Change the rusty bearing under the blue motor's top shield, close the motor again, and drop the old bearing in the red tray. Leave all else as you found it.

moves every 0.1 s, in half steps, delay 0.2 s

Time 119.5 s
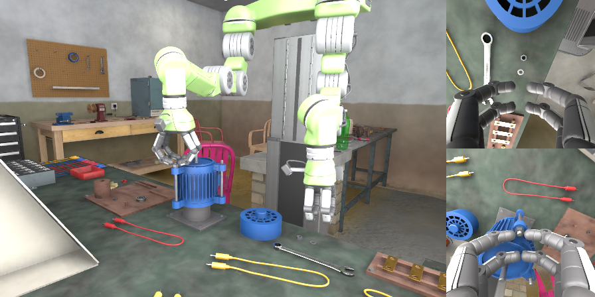C511 R470544437504600508408500540014t518485631i518514632m482509629r482491629e495487505 L559569410507600495549501587015t518516630i518484631m482485630r482515631e584518483

R508498488500616500500 L461396496501568498500
R503498487500616500500 L449404495502570501500
R501498487497616500500 L432418499502570501500
R498498487497616500500 L418432500500570500500
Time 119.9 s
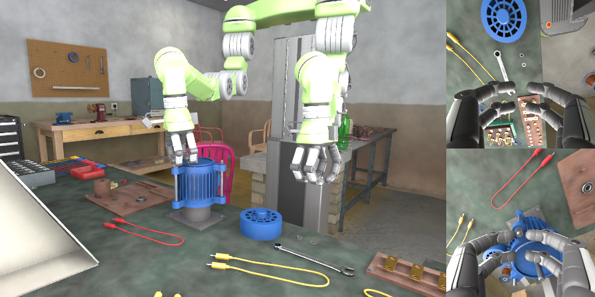C511 R473544434508600503471499596015t518484630i518516631m482515630r482485630e495492505 L553546408505600492582500557015t518516630i518484631m482485630r482515631e581510479

R494500489500614500500 L412452500500564500500
R491498489500614500500 L416472502500552500500
R488500492500616500500 L438488504500534500500
R487498494500616500500 L462494504500520500500
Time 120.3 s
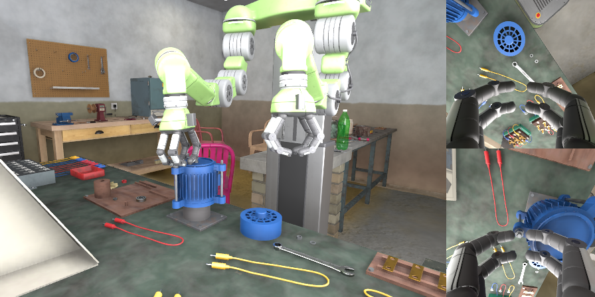C511 R472544431507600495554500584015t518484630i518516631m482515630r482485630e494498505 L536531408501600491600500509015t518516630i518484631m482485630r482515631e574501472

R486498498500616500500 L483496504500510503500
R485498502500616500500
R485498505500614500500
R485498508499614502500
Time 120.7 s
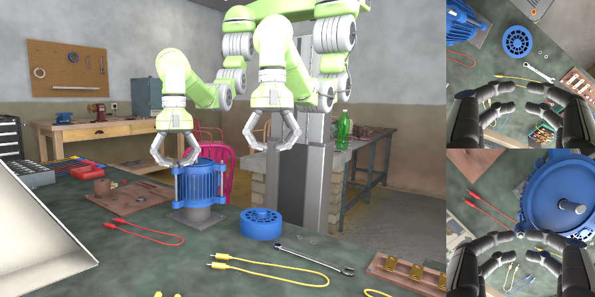C511 R469545429501600492599500512015t518484630i518516631m482515630r482485630e495501505 L526530408499600492599500490015t518516630i518484631m482485630r482515631e569499469

R487498512499616502500
R490498515500616500500e500504497 Le506462511
R491498516500616500500
R494498519500614500500
